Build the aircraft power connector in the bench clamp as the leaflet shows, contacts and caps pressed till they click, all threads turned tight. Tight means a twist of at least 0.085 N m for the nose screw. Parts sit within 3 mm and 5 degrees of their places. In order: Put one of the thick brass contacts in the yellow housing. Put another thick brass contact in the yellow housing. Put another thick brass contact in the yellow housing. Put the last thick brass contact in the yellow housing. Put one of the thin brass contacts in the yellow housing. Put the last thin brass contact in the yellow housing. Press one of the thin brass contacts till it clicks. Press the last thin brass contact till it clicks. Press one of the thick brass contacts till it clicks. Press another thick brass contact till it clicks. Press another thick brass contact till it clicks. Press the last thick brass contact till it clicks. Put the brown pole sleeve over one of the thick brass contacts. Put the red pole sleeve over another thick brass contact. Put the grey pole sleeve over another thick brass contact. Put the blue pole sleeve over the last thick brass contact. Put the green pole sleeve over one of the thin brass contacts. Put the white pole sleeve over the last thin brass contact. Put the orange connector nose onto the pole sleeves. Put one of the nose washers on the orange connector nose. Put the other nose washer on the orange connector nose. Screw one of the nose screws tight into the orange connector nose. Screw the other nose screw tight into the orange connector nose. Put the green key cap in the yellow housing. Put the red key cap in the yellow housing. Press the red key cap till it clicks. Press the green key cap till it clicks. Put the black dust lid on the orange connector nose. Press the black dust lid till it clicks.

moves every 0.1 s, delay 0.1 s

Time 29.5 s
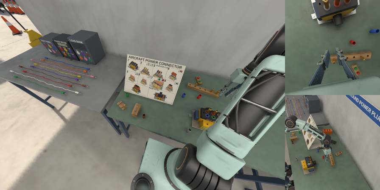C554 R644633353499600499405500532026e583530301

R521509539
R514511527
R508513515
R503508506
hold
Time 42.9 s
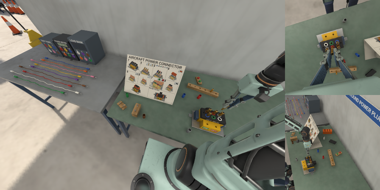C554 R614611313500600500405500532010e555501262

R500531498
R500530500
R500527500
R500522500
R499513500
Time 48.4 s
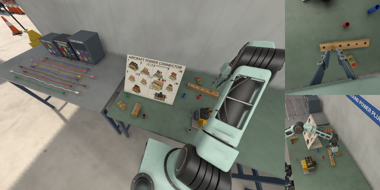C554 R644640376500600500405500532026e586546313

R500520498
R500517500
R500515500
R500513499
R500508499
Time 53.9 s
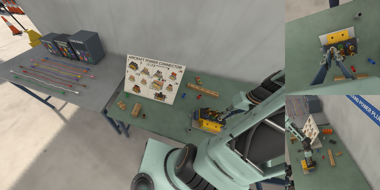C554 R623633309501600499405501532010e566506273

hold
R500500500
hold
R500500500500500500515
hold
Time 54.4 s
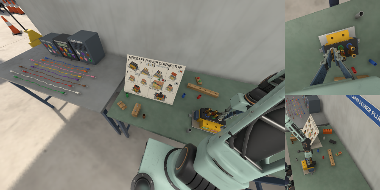C554 R623635309501600499405501532010e566507275

hold
hold
R500499500
R500493500
R500487500
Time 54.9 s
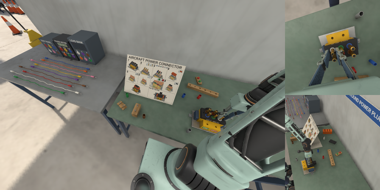C554 R623635309501600499405501532026e566507275

R500485500
R500488500
R500493500
hold
hold
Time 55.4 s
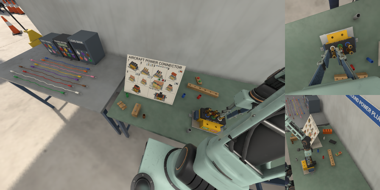C554 R623629309501600499405501532026e563505272

hold
R500500500500500501474
R500499501
R501499501501500501500
hold
R500500499500500500500
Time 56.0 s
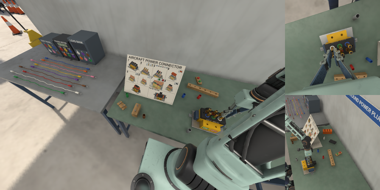C554 R623628309500600500405500532004e563505272

R500501500
R500504500
R500508500
R500514500
R500517500
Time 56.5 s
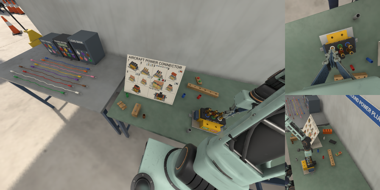C554 R623630309500600500405500532000e564506273

R499518499
R499516500
R499510500
R499503500
R500502500
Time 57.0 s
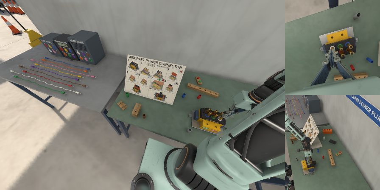C554 R623630309500600500405500532000e565506273

hold
R500502500
hold
R500501500
R497496501
R493492502
R482494506
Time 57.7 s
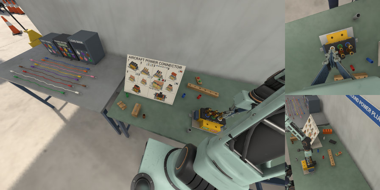C554 R622630309500600500405500532000e564505272

R475500509
R481505507
R493508502
R500514500
R501517500
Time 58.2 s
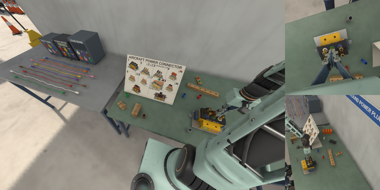C554 R614630312500600500405500532000e560504271

R499518499
R500516500
R500509500
R500503500
R500502500
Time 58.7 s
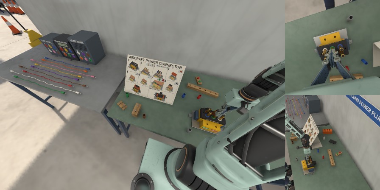C554 R615630312500600500405500532000e561504271

hold
R501502500
hold
R500501500
R498496501
R494492502
R483494506
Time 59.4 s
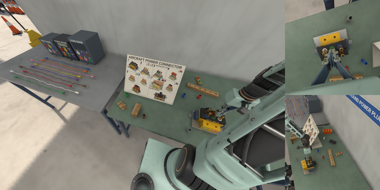C554 R614630312500600500405500532000e560504270

R474500508
R481505506
R493508503
R500514500
R500517500
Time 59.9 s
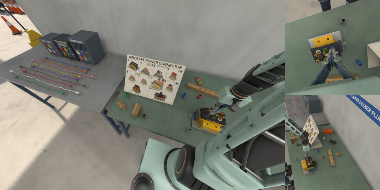C554 R606630314500600500405500532000e557503269

R500517500
R500516500
R500510500
R500503500
R500502500
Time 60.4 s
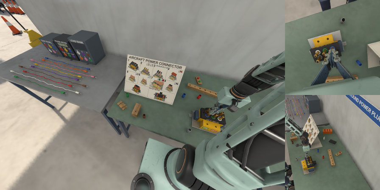C554 R606630315500600500405500532000e557503270

hold
hold
R501496502
R502492505
R505494513
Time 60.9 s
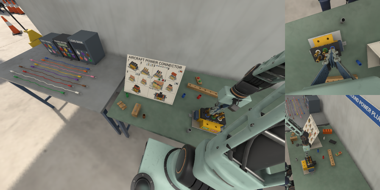C554 R606629315500600500405500532000e557503269

R507500519
R505506515
R502509506
R500513500
R500517499
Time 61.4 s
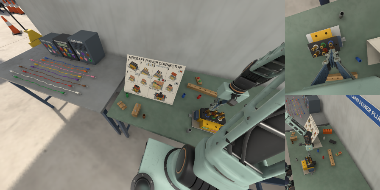C554 R608630321500600500405500532000e559505274

R500518499
R500516499
R500510499
R500503499
R500502499
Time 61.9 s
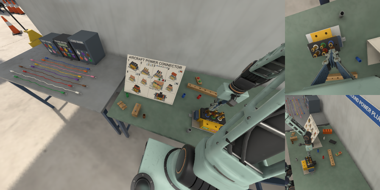C554 R608630321500600500405500532000e559505274

hold
hold
R503497499
R507492497
R518494493
R526500491
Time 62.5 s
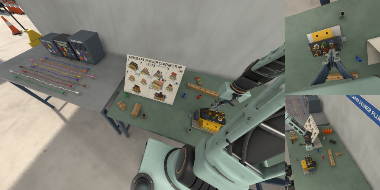C554 R609629320500600500405500532000e559505273

R519506494
R507509498
R500513500
R499517500
R499517500
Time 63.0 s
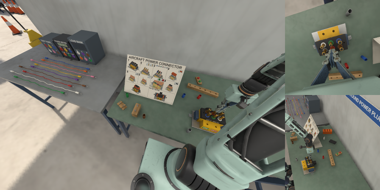C554 R617630318500600500405500532000e563506275

R499516500
R499510500
R499503500
R499502500
hold
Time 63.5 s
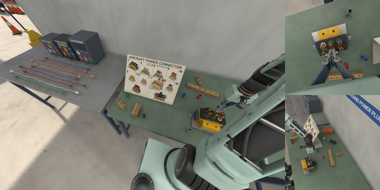C554 R617630318500600500405500532000e563506275

R499502500
hold
R500501500
R502497499
R506492498
R517494494
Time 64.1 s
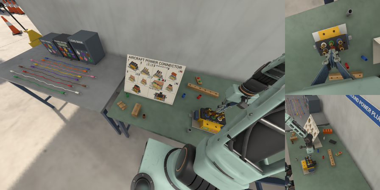C554 R617629317500600500405500532000e563506275

R525500492
R519506494
R507508498
R500513499
R499517500
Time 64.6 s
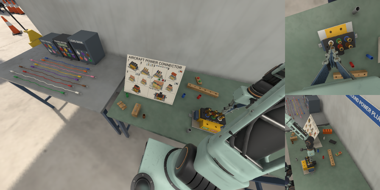C554 R625630315500600500405500532000e567508276

R499518500
R499516500
R499510500
R499504500
R499502500
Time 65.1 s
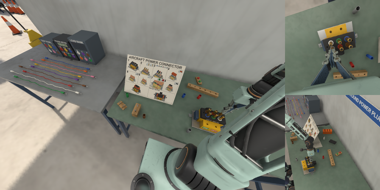C554 R625630315500600500405500532000e567508277

hold
hold
R499495500
R499489500
R500490500
hold
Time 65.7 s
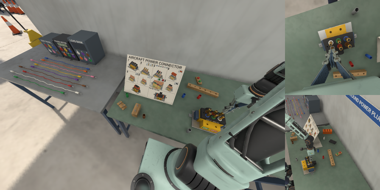C554 R625627315500600500405500532000e566507275

hold
R500500500
R499498500500500500532
R496489500
R489482501
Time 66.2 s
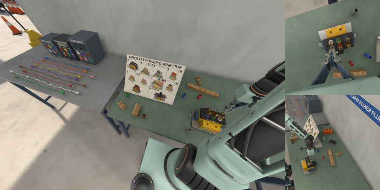C554 R625626315500600500405500532001e565507274

R472486502
R456498502
R447505502
R446508502
R446510503
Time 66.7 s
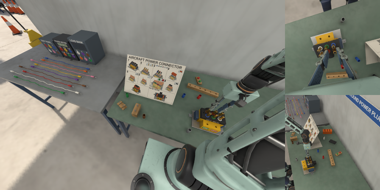C554 R605623316500600500405500532032e556502266

R446510503
R447510503
R447510503
R447510502
R447509502
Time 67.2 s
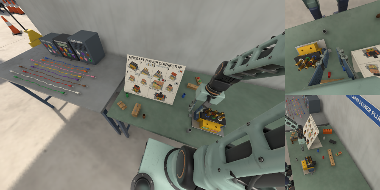C554 R576629317501600500405501532032e548500258

R446509502
R446510503
R447510503
R446510503
R446510503500500501500
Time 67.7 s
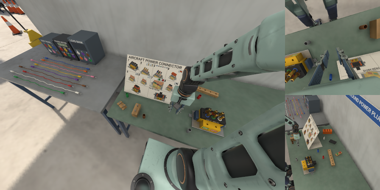C554 R546634318500600500405500532032e544500257

R447510503
R447510504
R447510504500500501500
R448509504
R451510503
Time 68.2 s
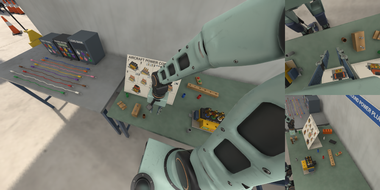C554 R517639319501600500405501532032e539501266

R465512503
R480514502
R493509501
hold
R500500500500500500500
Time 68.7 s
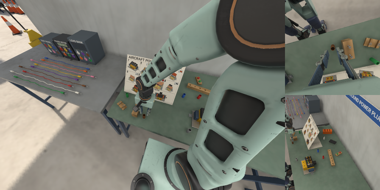C554 R504645320500600500405500532032e533504275

R500500500
hold
hold
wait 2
R498510499
R497519498501501500500
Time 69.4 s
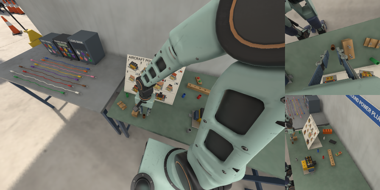C554 R504645320500600500405500532032e533504275

R498523498
R500521499
R501514500500500500500
hold
hold
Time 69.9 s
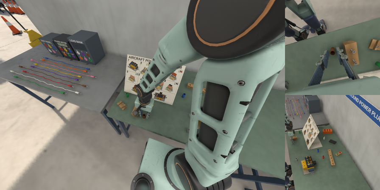C554 R503655319500600500405500533032e529508283

hold
R499500500500500500483
hold
R500500500
hold
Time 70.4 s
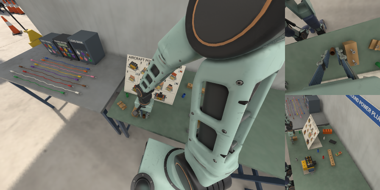C554 R503655319500600500405500533022e529508284

hold
hold
R500499500500500500494
R500497500
R502494500
R511487500
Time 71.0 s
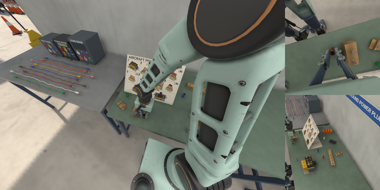C554 R503654319500600500405500532019e529508283

R522481500
R535481500
R545484500
R549485500
R550485499
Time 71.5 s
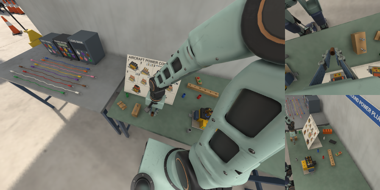C554 R520645320499600501405499533019e537503273

R549485500
R549486500
R549486500
R549485501500499500500
R549485501
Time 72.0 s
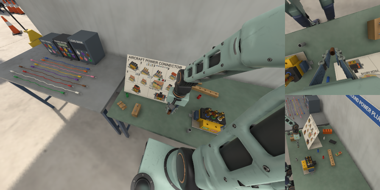C554 R547637320499600501405499532019e544501263

R550485501
R549486501
R549486501
R549486500
R550485500
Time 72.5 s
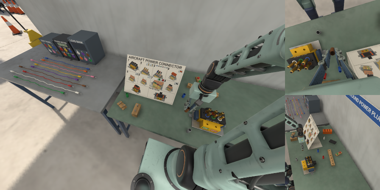C554 R574629320499600501405499532019e548500260

R549485501
R549485501
R547486501
R544488500
R532497500
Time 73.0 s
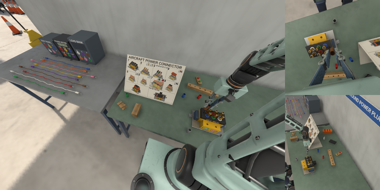C554 R600621321499600500405499532019e554502264

R518505500
R508506500
hold
hold
hold
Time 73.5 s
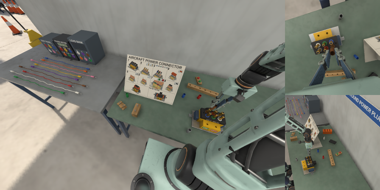C554 R608622321500600500405500532019e557503268

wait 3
R499503501
R499505501500500499500
hold
R500502500
R500503500
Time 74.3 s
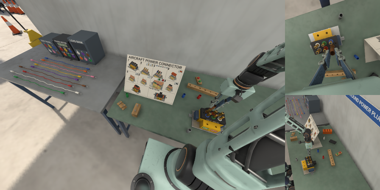C554 R608623321501600500405501532019e557503268

R500506500
R500510500
R500513500
R500514500
R500514500
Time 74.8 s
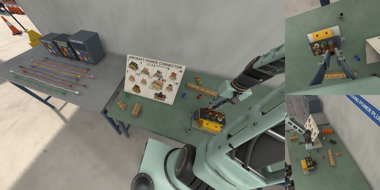C554 R608627321501600500405501532019e559504270

R500514500
R500512500
R500507500
hold
hold
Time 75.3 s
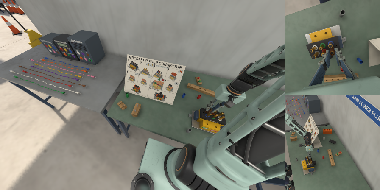C554 R608633321501600500405501532019e561505274

R500501500500500500510
R500501500500500500504
hold
hold
R500494500
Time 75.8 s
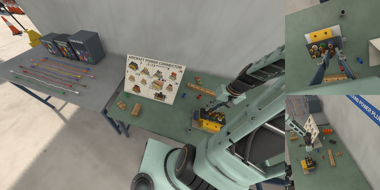C554 R608634321501600500405501532023e561505274

R500485501
R502483509
R505489524
R509499540
R511509549
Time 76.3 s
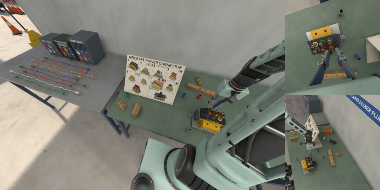C554 R609628326501600500405501532023e561505274

R512514553e515523542
R512515554e514526542
R512517552501500500500e515529539
R512521548
R509524536501500500500
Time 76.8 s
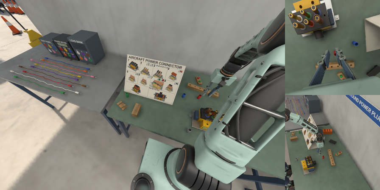C554 R614634354500600499405500532023e568518295

R504525521
R502518508
R501508501
hold
hold
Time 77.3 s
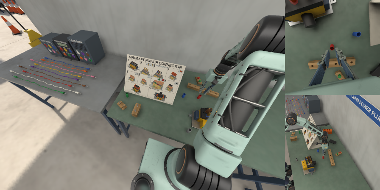C554 R617644364500600500405500532023e573527305

hold
hold
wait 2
R499510498500500500509
R498520496
R499524496
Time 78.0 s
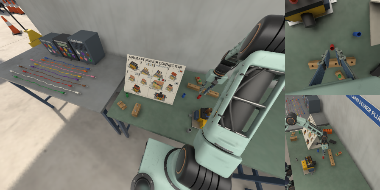C554 R617645364500600500405500532024e573527305

R500521499
R500513499
hold
hold
R500500500
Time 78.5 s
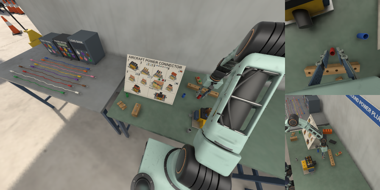C554 R616654363500600500405500532032e574530307

R500500500500501500483
R500500500
hold
hold
hold
